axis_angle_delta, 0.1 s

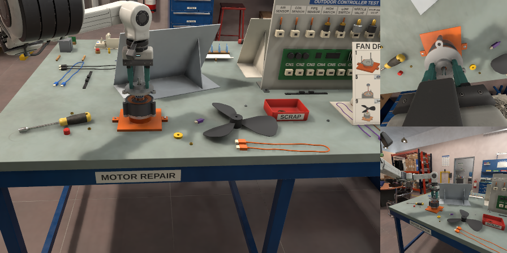R 812 -28 1020, 0 0 -100, 22 -98 0, 42. Base. Camera -211 -298 1479, 86 8 -51, 11 -99 4

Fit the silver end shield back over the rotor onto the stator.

position: -0.1 0.1 -0.4; gripper: 3.2
base: 0.0 0.0 0.0
